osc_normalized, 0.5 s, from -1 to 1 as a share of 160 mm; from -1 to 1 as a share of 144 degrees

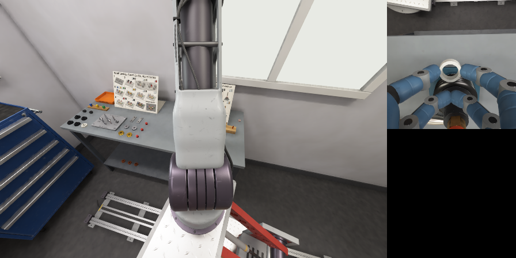R 363 -339 944, 0 -1 -100, 98 18 0, 22, tips 19 -20 146, 18 18 146, -18 4 146, -18 -7 146. Base. Camera 160 117 1518, 28 -63 -72, -91 -41 0

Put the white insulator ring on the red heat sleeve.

[0.096, -0.385, 0.553, 0.000, 0.000, 0.000, 0.88, 0.000, 0.000, 0.000, 0.000, 0.000, 0.000, 0.000, 0.000, 0.000, 0.000, 0.000, 0.000, 0.000, 0.000, 0.000]
